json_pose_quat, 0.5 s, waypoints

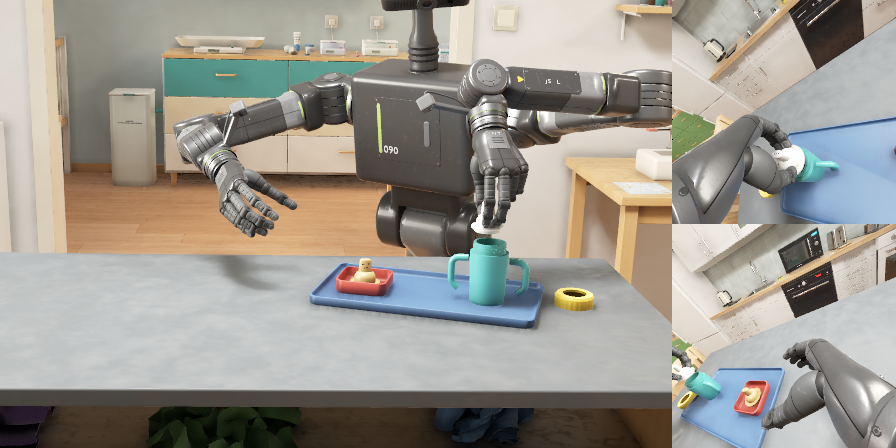R 598 39 124, -27 84 -47, 95 31 0, 90, tips 15 -6 125, 21 99 125, 4 99 125, -13 99 122, -28 99 105. L 492 373 147, 0 -1 -100, -70 -71 0, 26, tips 15 -27 124, 24 -67 125, 6 -68 124, -10 -43 56, -22 -42 51. Base. Camera 1924 1037 530, -81 -54 -25, -56 83 2
{"right": {"position": [0.598, 0.039, 0.124], "rotation": [0.416, -0.506, -0.693, -0.301], "gripper": 0.090, "thumb": [0.015, -0.006, 0.125], "index": [0.021, 0.099, 0.125], "middle": [0.004, 0.099, 0.125], "ring": [-0.013, 0.099, 0.122], "little": [-0.028, 0.099, 0.105]}, "left": {"position": [0.492, 0.373, 0.147], "rotation": [0.002, 0.925, -0.381, 0.003], "gripper": 0.026, "thumb": [0.015, -0.027, 0.124], "index": [0.024, -0.067, 0.125], "middle": [0.006, -0.068, 0.124], "ring": [-0.010, -0.043, 0.056], "little": [-0.022, -0.042, 0.051]}, "base": [0.000, 0.000, 0.000]}

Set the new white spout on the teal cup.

{"right": {"position": [0.599, 0.038, 0.124], "rotation": [0.417, -0.506, -0.693, -0.301], "middle": [0.004, 0.100, 0.125], "ring": [-0.012, 0.100, 0.122], "little": [-0.028, 0.100, 0.105]}, "left": {"position": [0.492, 0.381, 0.140], "rotation": [-0.001, 0.925, -0.380, 0.003], "gripper": 0.010, "thumb": [0.016, -0.039, 0.121], "index": [0.023, -0.060, 0.124], "middle": [0.006, -0.060, 0.123], "ring": [-0.010, -0.042, 0.056], "little": [-0.021, -0.041, 0.051]}}
